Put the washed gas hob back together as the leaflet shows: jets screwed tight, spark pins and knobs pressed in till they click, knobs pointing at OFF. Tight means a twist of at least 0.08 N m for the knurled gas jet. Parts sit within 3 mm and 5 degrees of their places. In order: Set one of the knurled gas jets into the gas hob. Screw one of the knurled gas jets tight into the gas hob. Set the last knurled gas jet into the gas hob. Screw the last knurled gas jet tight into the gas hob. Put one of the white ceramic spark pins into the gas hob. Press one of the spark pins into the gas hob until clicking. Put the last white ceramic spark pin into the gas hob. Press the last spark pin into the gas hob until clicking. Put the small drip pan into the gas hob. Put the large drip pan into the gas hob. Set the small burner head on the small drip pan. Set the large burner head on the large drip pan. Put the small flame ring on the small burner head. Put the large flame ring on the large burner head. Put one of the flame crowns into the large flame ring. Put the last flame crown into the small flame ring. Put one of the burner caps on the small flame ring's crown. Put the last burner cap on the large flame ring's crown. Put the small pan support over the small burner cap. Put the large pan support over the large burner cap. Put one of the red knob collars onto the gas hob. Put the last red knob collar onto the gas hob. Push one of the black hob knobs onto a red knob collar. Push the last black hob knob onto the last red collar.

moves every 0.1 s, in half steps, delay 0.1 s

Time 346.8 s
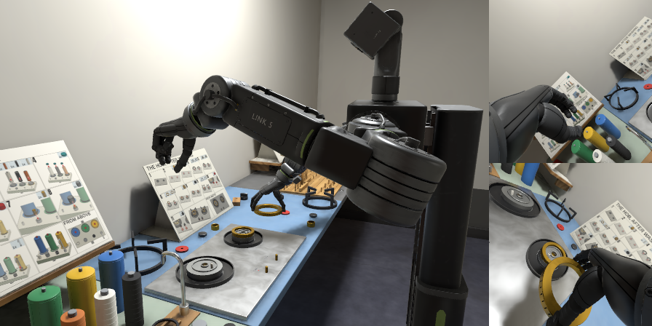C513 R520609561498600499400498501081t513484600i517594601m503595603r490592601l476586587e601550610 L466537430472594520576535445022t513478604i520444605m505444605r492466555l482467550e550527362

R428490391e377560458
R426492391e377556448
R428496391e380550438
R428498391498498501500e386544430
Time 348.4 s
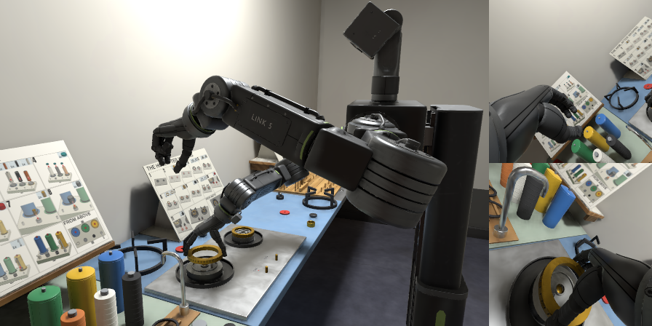C513 R474618494498600497400498501081t513484601i517595601m503595603r490592601l476586587e544571557 L466537430472594520576535445022t513478604i520444605m505444605r492466555l482467550e550527362

hold
hold
hold
hold
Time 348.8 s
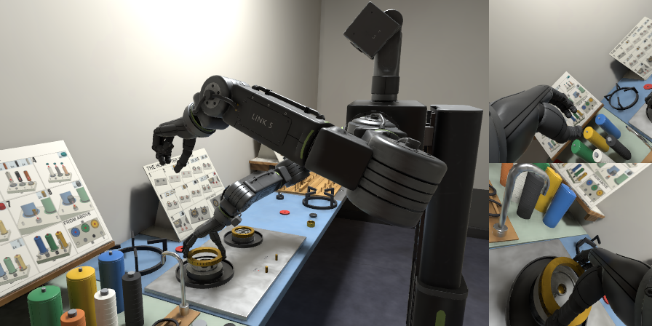C513 R474619494497600497400497501081t513484601i517595601m503595603r490592601l476586587e544571557 L466537430472594520576535445022t513478604i520444605m505444605r492466555l482467550e550527362

hold
R503496505
hold
hold
hold
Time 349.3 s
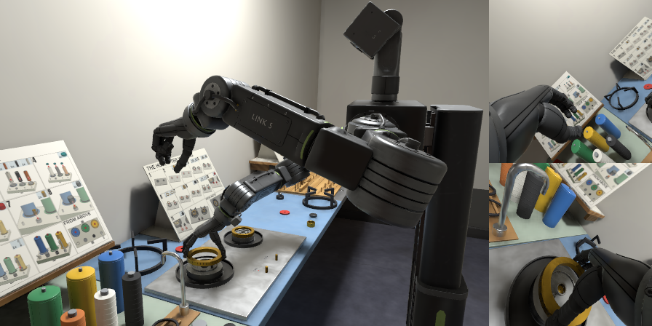C513 R473619494497600497400497501081t513484601i517595601m503595603r490592601l476586587e544571557 L466537430472594520576535445022t513478604i520444605m505444605r492466555l482467550e550527362

hold
hold
Rt497507502m501491502r501496501
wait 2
R502500501
R502504501500502500500
R502508501
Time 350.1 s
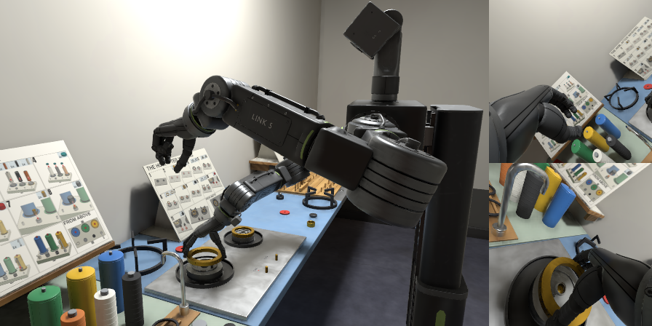C513 R473619494497600497400497501081t513484600i517594601m503595603r490592601l476586587e544571557 L466537430472594520576535445022t513478604i520444605m505444605r492466555l482467550e550527362

R502510501
R502510501
R501510502
R501510502
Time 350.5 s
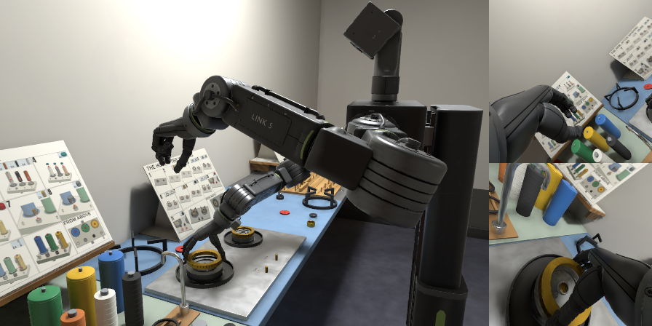C513 R473622494497600497400497501081t513484600i517594601m503595603r490592601l476586587e544572556 L466537430472594520576535445022t513478604i520444605m505444605r492466555l482467550e550527362

R501510502
R502510501
R502510501
R504510501
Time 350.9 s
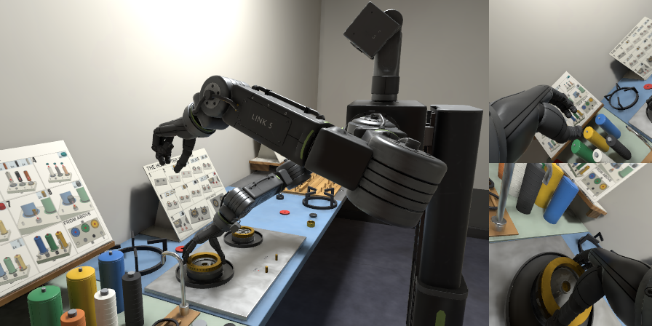C513 R473624495497600497400497501081t513484600i517594601m503595603r490592601l476586587e545573556 L466537430472594520576535445022t513478604i520444605m505444605r492466555l482467550e550527362

R504510501
R504508501
hold
R502496501t498508502i500497502
